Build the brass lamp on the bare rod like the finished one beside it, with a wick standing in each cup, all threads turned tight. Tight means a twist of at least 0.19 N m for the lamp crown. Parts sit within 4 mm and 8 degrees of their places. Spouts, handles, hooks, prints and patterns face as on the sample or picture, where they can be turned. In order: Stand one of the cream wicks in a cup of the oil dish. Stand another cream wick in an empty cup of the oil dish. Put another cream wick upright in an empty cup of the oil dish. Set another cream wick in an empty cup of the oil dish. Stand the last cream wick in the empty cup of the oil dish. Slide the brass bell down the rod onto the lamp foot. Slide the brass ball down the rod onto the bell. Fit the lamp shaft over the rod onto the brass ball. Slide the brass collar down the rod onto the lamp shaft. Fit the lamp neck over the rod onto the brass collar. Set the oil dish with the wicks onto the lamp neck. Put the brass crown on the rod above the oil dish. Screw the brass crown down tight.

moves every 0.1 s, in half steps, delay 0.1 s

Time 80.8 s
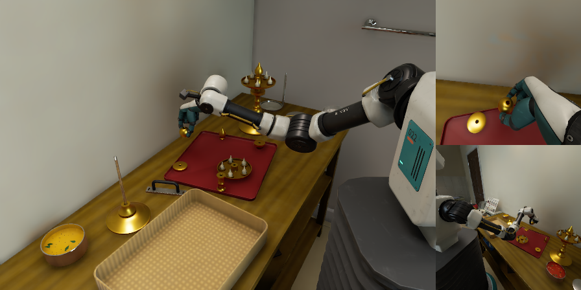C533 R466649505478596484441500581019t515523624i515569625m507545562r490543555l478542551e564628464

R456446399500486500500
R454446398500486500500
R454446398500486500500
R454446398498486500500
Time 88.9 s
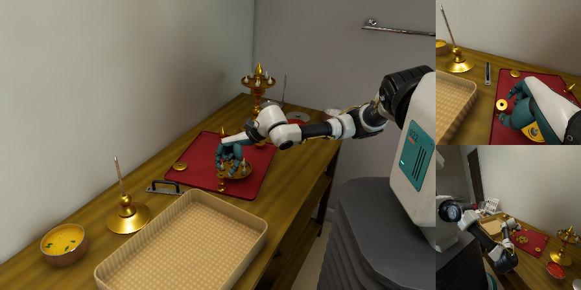C533 R504659464473590465421500561023t515521624i515573625m506543574r490540567l479539560e616628481

R498500500
hold
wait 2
R493504495
R487512492
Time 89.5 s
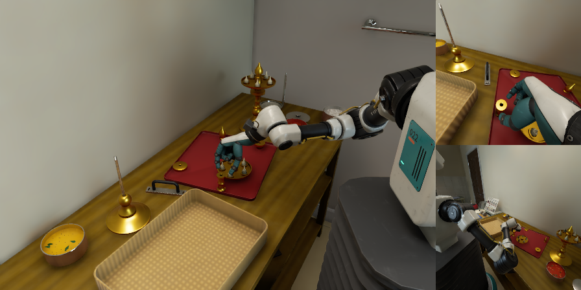C533 R504660464473590465421500561023t515521624i515573625m506543574r490540567l479539560e616629480

R483526490
R485534490
R493536495
R497528495
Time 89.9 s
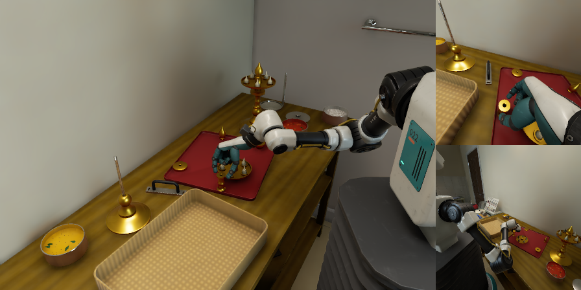C533 R501665462473590465420500561023t515521624i515573625m506543574r490540567l479539560e614639470

R500516498
hold
hold
Rt500504500i500495500
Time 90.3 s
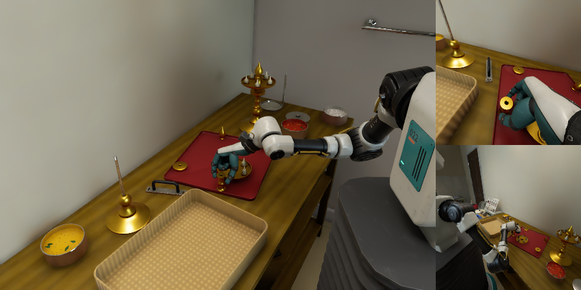C533 R501668463473590465421500561023t515521624i515573625m506543574r490540567l479539560e614640469

hold
Rt500504500i500495500
Rt500504500i500495500
Ri500495500
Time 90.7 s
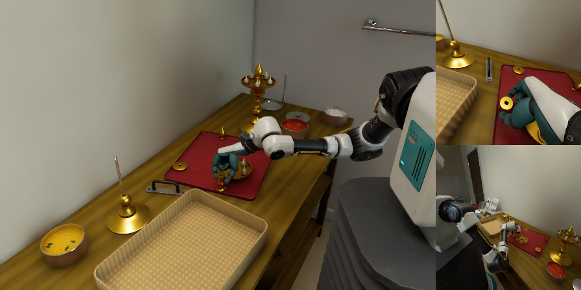C533 R501668462473590465421500561015t515526624i515568626m506543574r490540567l479539560e614640469

Rt500503500i500495500
Rt500503500i500494500
Rt500504500i500494500
Rt500501500i500499499
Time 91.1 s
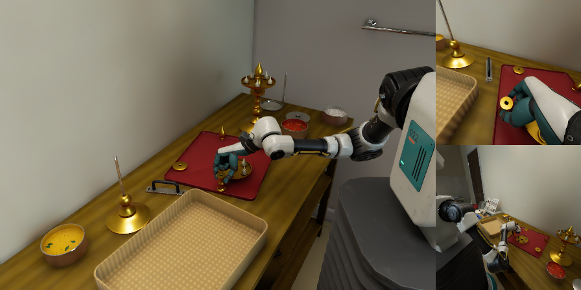C533 R501668462473590465421500561009t515528624i515562626m506543574r490540567l479539560e614640469

Rt500504499i501494498m500500499r500500499
Rt501510497i502489496m500500497r500500497l500500498
Rt501514496i502486496l501500497
Rm500500497r500500497
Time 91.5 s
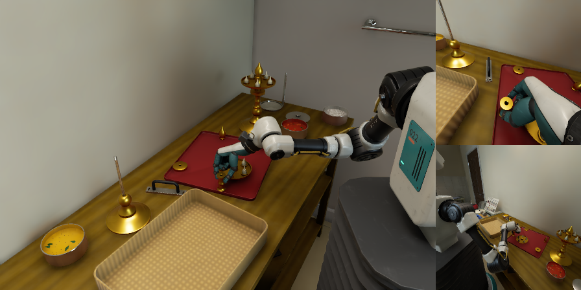C533 R501668463473590465421500561008t515529624i516561625m506543572r490540564l479539558e614640469

Rt501514496i502487496m500500497r500500497l501501497
Rm500500497r500500497
Rm500500497r500500497l500500498
Rm500500497r500500497l500500498
hold
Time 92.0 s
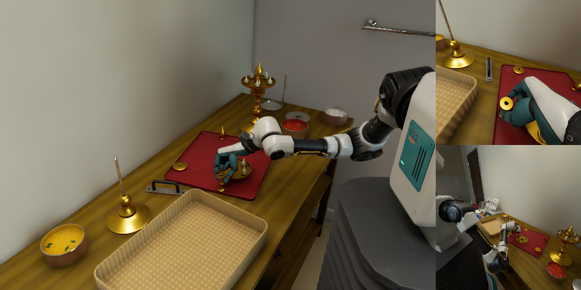C533 R501668462473590465421500561008t515529624i516560625m506544567r490540559l479539554e614640468

Rm500500497r500501497l500501498
hold
R500496498m500500497
Rm500501498r500501499l500501499
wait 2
R500484498r499501499l500501499
R499468496
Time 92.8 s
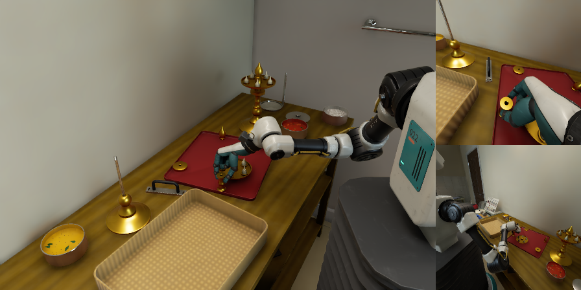C533 R501668462473590465421500561008t515530624i516560625m506545563r490542557l478541551e614640469

R485444492
R468426485
R441416473500502500500
R422420463500504500500
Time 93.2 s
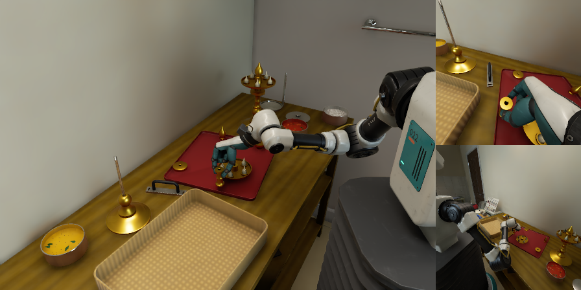C533 R498658461473590465421500561008t515530624i516560625m506545563r490542556l478542551e605641468

R409422457500504500500
R407422454500504500500
R409422457500504500500
R409420457500506500500
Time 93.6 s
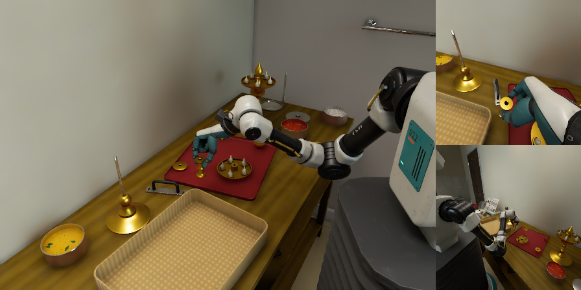C533 R481644454472590466422500563008t515530624i516560625m506545563r490542556l478542551e577646447

R409420457
R409420455502506500500
R411422457502506500500
R411420457
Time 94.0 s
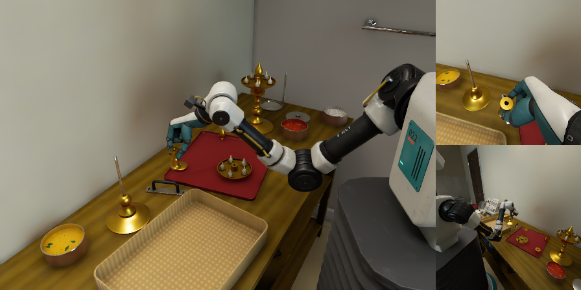C533 R463630446472590467424500565008t515530624i516560625m506545563r490542556l478542551e553637430

R411420457500506500500
R411420457
R417426460500504502500
R428434466502504502500
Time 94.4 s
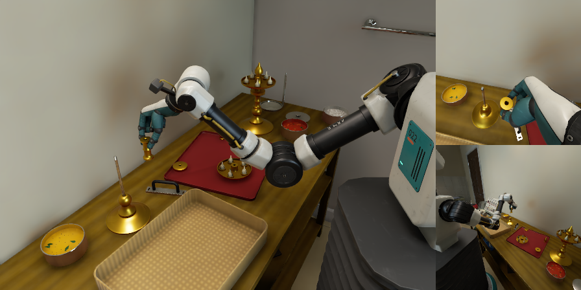C533 R446616438471590467426501568008t515530624i516560625m506545563r490542556l478542551e538620421

R447450474
R466464481
R485482490
R497490495
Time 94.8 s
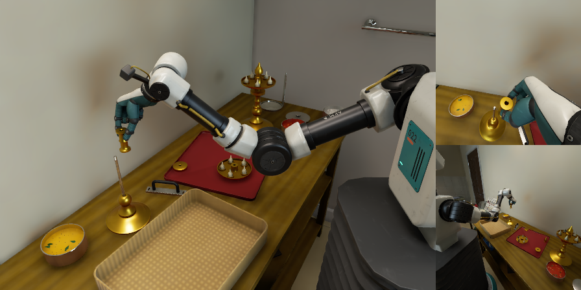C533 R436608434470590468427500569008t515530624i516560625m506545563r490542556l478542551e532611417

hold
hold
hold
hold
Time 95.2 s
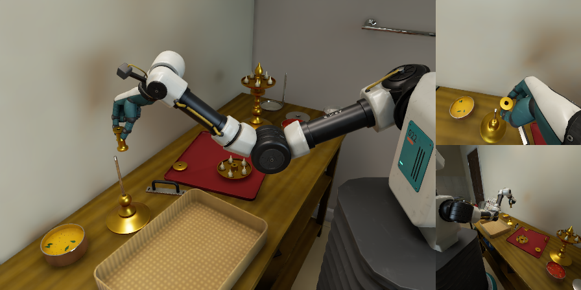C533 R435608434470590468428500569008t515530624i516560625m506545563r490542556l478542551e532611417

R505496497
hold
hold
hold
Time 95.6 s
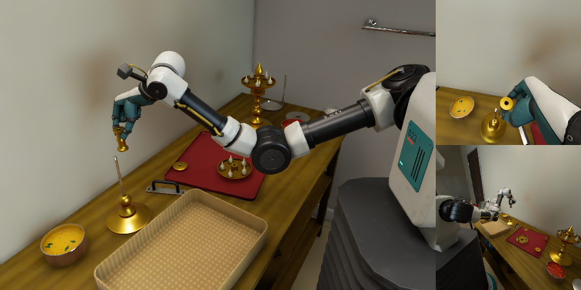C533 R436608433470590468428500569008t515530624i516560625m506545563r490542556l478542551e532611417

R497498493
R488502486
R479508479
R475516476
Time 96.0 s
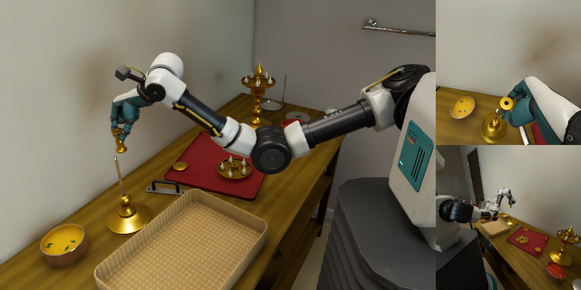C533 R433609432470590468427500569008t515530624i516560625m506545563r490542556l478542551e532610416

R482520481
R493526491
R500534498
R504548499
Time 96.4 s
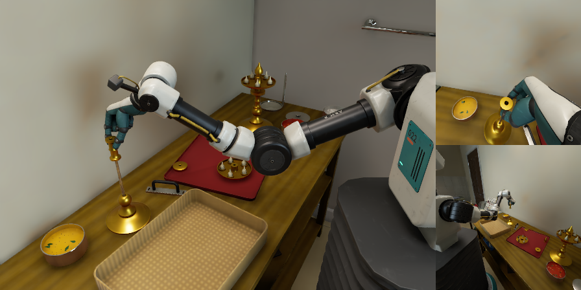C533 R431615430470590468427500569008t515530624i516560625m506545563r490542556l478542551e532611415

R504566499
R503584496
R503596496
R502596498
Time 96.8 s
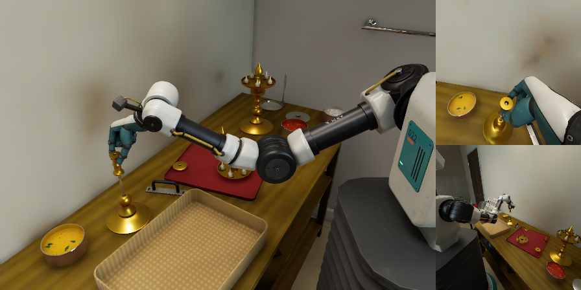C533 R431630430470590469427500569008t515530624i515561625m506545563r490542556l478542551e536618415

R504584499
R502568498
R502544498
R502528498t501511497i501490497r500501500
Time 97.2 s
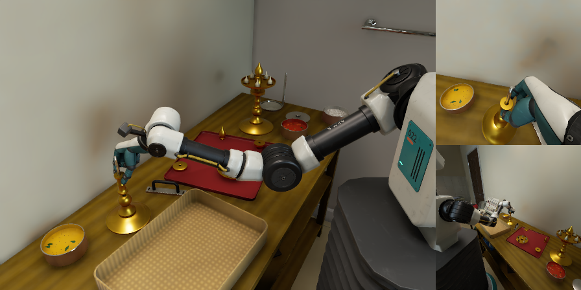C533 R431645430470590468427500569008t515530624i515561625m506545563r490542556l478542551e540623415

R502510498t500504499i500497499
Rt500499500i500501500r500499500
Rt500497500i500503500r500499500
Rt500495500i500505500
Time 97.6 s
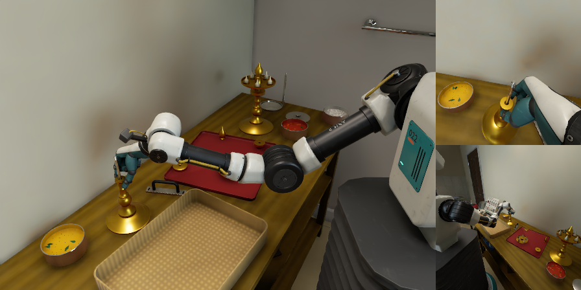C533 R431646430470590468427500569011t515528624i515563626m506545563r490542556l478542550e540624415

Rt500493500i500509500m500498503r500499504l500498504
Rt500496500i500507500m500497505l500499503
Rt500499500m500499509r500499507l501498505
Rl501499502
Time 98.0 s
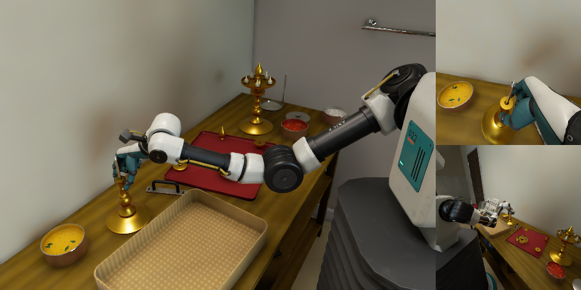C533 R431646430470590468428500569019t515523624i515571625m506542569r490541561l478540554e540624415

Rm500501505r500500504l500500502
Ri500499500r500500502l500500502
Rr500500502
hold
Rl500500502
R506492501
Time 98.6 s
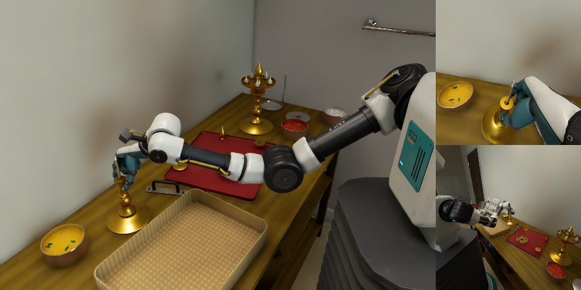C533 R431646430470590468427500569019t515523624i516571626m506543574r490540566l478540558e540624415

R515484510l501500501
R528478528500502500500t500488500i499512500l501500501
R543476553500506500500t500485500i499515500
R554492572500514498500i500512500
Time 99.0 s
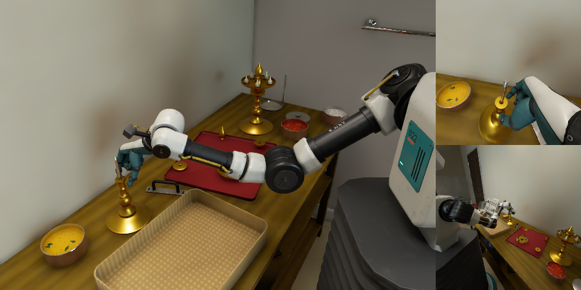C533 R434644433470590469428500570028t515517624i515577626m506543574r490540566l479540559e541625416

R556514587503524496500
R556534591503532492500
R554540590503538492500
R550538586503540492500
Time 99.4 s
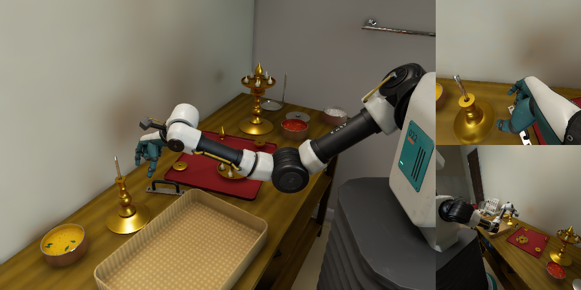C533 R444648450468591475440501580041t515508624i515585626m506543574r490540566l479540560e547632424

R549536582503540490500
R547534579503540490500
R545534579505540491500
R547538581505540493500
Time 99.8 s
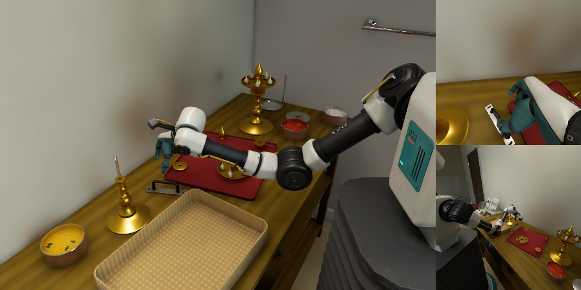C533 R453655466468593485463502593041t515508624i515585626m506543574r490540566l479540560e552635430

R550542588503538492500
R550546588503536492500
R547550581503534492500
R537548564503532494500
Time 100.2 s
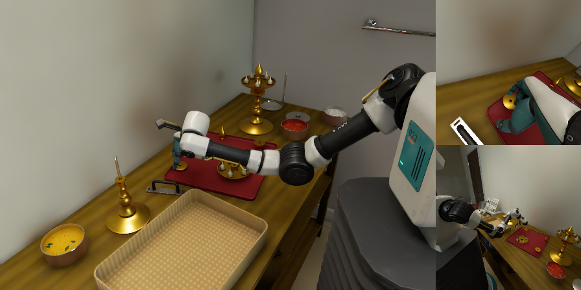C533 R463666485470595496490501599041t515508624i515585626m506543574r490540566l479540560e556636438

R523538538503526496500
R510522516503516496500
hold
R502500498
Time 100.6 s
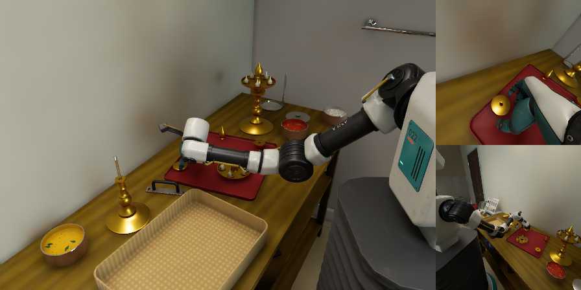C533 R466671491472596500502500600041t515508624i515585626m506543574r490540566l479540560e555636440

hold
hold
R498500500
R493504503
R489514507
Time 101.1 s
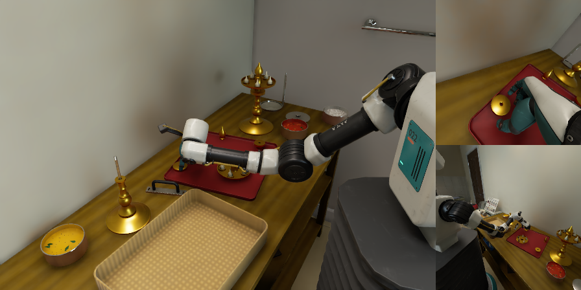C533 R465672491473596500502500600041t515508624i515585626m506543574r490540566l479540560e554635439

R489520508
R493520505
R498514502
R500506498
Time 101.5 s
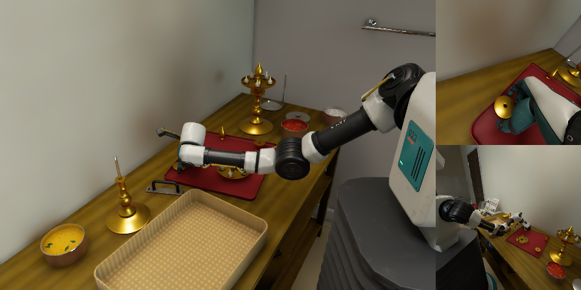C533 R463677492473596500502500600041t515508624i515585626m506543574r490540566l479540560e553633439

hold
hold
Rt500507500i500496499
hold
Ri500495500
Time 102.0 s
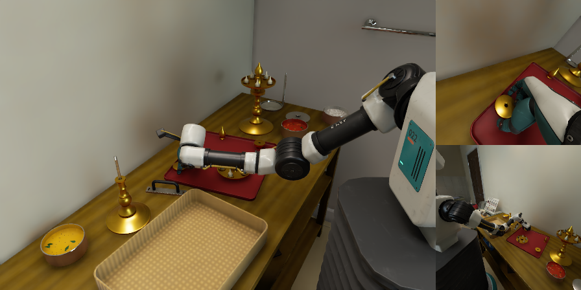C533 R463677492473596500502500600037t515511624i515583625m506543574r490540566l479540560e552633439

Rt500504500i500495500
Ri500495500
Rt500499500i500499500
Rt500506500i500494500r500500499l500500499
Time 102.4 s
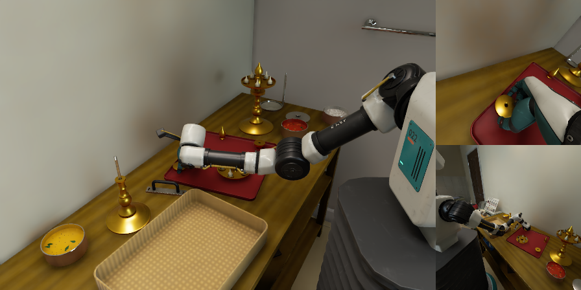C533 R463677492473596500502500600032t515514624i515579625m506543574r490540566l479540560e552633439

Rt501513499i501488499m500500497r500500497l500500497
Rt501518498i502484498
Rt501517497m500500497r500500497l501500497
Rt501519497i502482497m500500497r500500497
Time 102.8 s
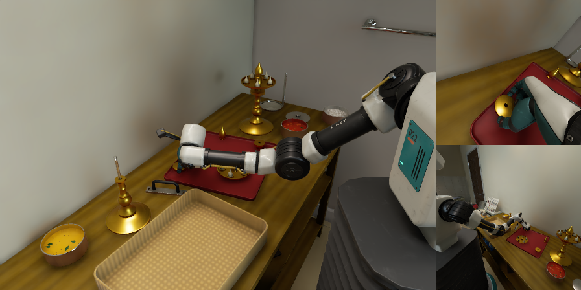C533 R463677492473596500502500600030t515515625i516578625m506543571r490540563l479540557e552633439

Ri501482497m500500497l501501498
Rm500500497r500500497l500500498
Rm500500497l500500498
Rm500500497r500501497l500500498
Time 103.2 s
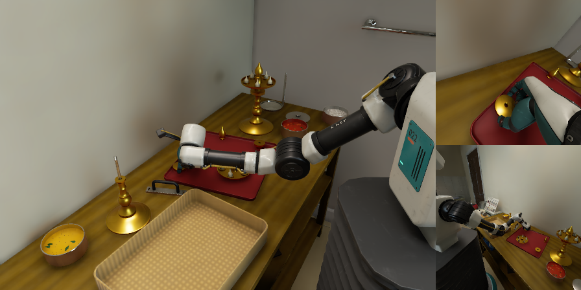C533 R463677492473596500502500600030t515515624i515577625m506543567r490540560l479540554e552633439

R502494498
R502486498m500501498r500501498l500501498
R503472496
R497446490
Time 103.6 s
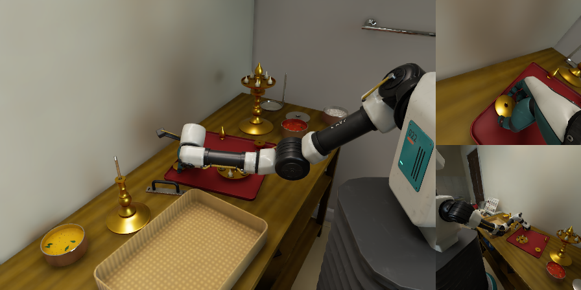C533 R463677492473596500502501600030t515515624i515577625m506544564r490541557l478541552e553633439

R491426479502496502500m500501499r500501499l500501499
R478412454502488502500
R469414433500480500500
R463414420500474500500t501518497r499501499
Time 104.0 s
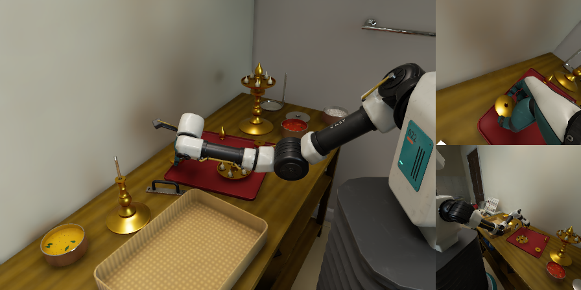C533 R461664487472596500498500600031t515515624i515578625m506545563r490542556l478542551e552633438

R463420420500470500500
R463418422500466500500
R463418422500464500500
R461418420500464500500
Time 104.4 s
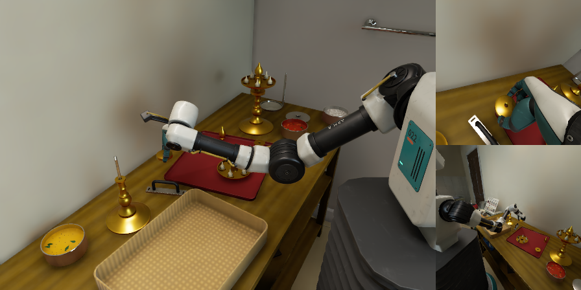C533 R452648470473596493475500597031t515515624i515577625m506545563r490543555l478542551e545629430

R461420420500464500500
R461418420500462500500
R463418420500464502500
R463418420500466502500
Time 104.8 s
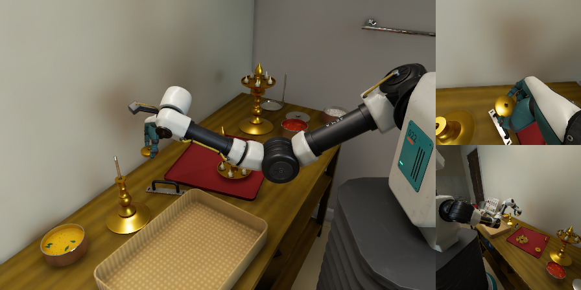C533 R445635457476596488455500589031t515515624i515578625m506545563r490543555l478542551e541624424

R463420422500470500500
R466424426500474500500
R471434435500480500500
R480452453500486502500
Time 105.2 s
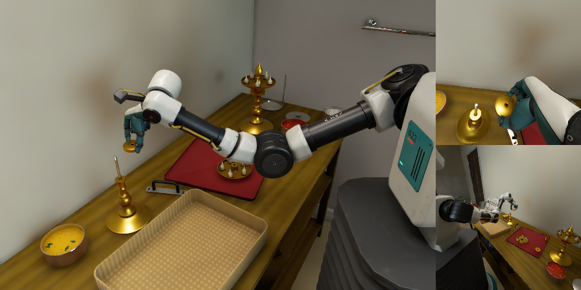C533 R438620441479596483438500578031t515515624i515577625m506545563r490543555l478542551e533612416

R488466470
R496482485
hold
hold
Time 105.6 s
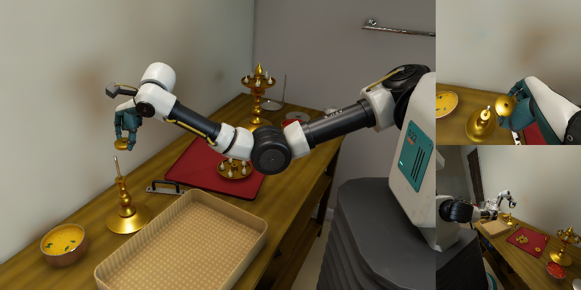C533 R436617437478596482435500576031t515515624i515577625m506545563r490543555l478542551e532609415

R502494498
hold
R501494494
R496496487
R488500474
R480506459
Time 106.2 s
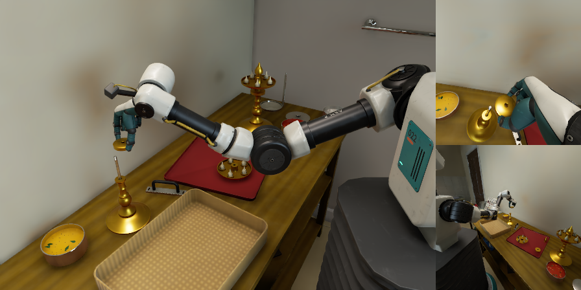C533 R435617436478596482435500576031t515515624i515578625m506545563r490543555l478542551e532609414

R480510457
R484514467
R492520483500500500500
R499528494
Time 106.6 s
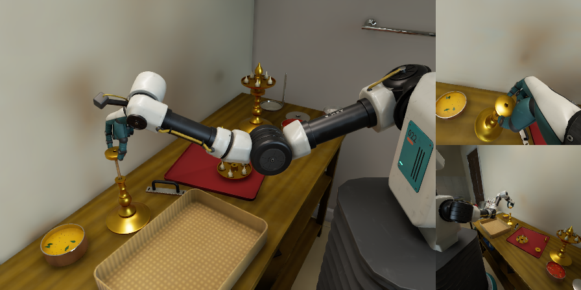C533 R431620430478596482435500576031t515515624i515577625m506545563r490543555l478542551e531606410

R502538498
R504552499
R504562499t500518497r500501500
R504564499
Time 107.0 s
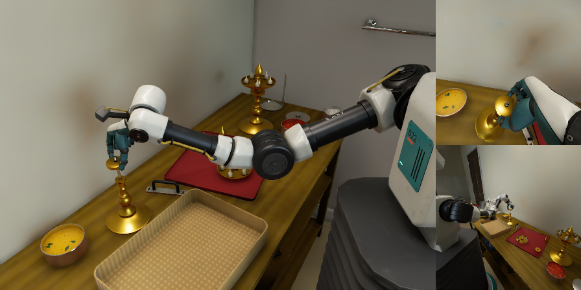C533 R431631429479596482435500576031t515515624i515577625m506545563r490543555l478542551e533611410

R502550498
R502534498
R502518498t500509499i501491499
R502504498t501500500i500499500
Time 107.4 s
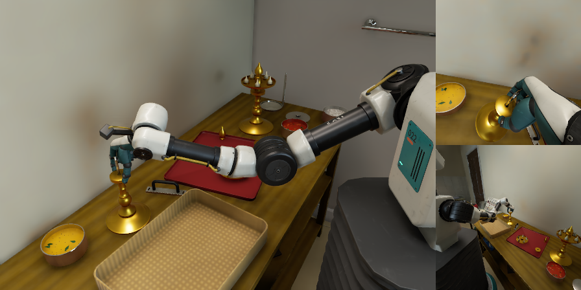C533 R430639429479596482435500576031t514515624i515578625m506545563r490543556l478542551e535614410

Rt500498500i500502500
Rt500496500i500504500
Rt500493500i500507500m500499503r500499502l500499501
Rm500499506r500496504l501497503
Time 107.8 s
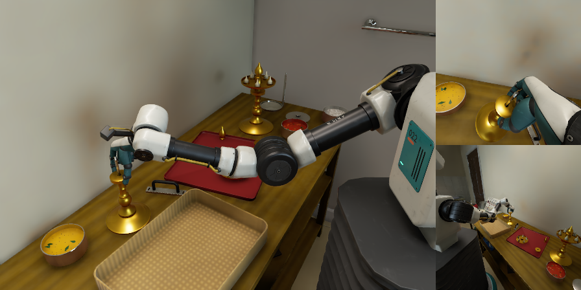C533 R431640429479596482435500576038t514510624i515583626m506545564r490543556l478542551e535614410

Rt501497500i500503500m500498507r500499505l500499504
Rt501500500m500500506r500499503l501499503
Rm500500505r500501504l501499506
Rr500500504
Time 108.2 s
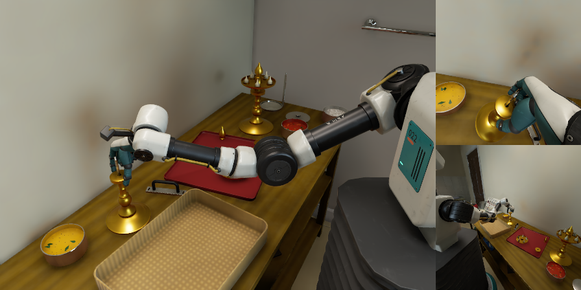C533 R431640429479596482435500576042t515508624i515586626m506544572r490541561l479539556e535614410

Rm500500502
Rr500500502
hold
R504496499r500499501
R511490506r500499501
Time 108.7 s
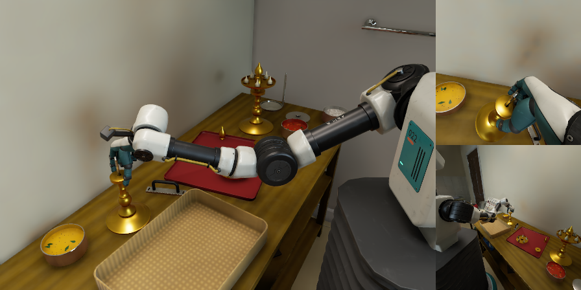C533 R431640429479596482435500576042t515508624i515586626m506544574r490541565l479539559e535614410

R522484513t500504500i500496500
R540474532
R558472547500502500500t500504500i500496500
R574488561498510500500t500504500i501496500
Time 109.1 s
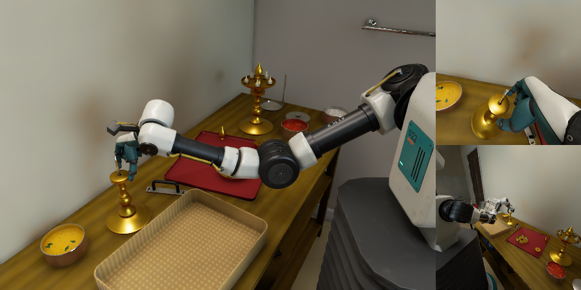C533 R435637433478596482436500576037t515511624i515582626m506544574r490540566l479539559e536617411

R581512566496518499500t500501500i500499500
R585532569496526499500t500505500i500494500m500500499r500500499
R583538570494530499500t500499500i500501500m500500501r500500501
R583538568494536499500t500499500r500500501
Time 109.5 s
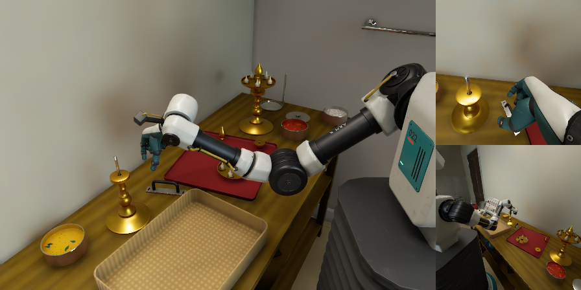C533 R452641448476595483448502585031t515515624i515577626m506544574r490540566l479539559e547632420

R581536566492538499500m500500501
R579536566494540499500
R576536563494538499500
R576534563494538499500
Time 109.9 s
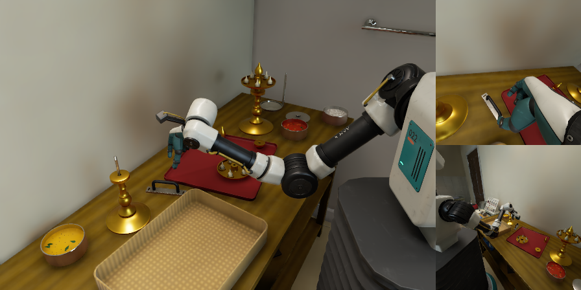C533 R467648461472595485471506595034t515513624i515581626m506544575r490540567l479539559e557640428

R576534561492540499500
R578534564492540501500
R578536566492540501500
R581538568494538499500
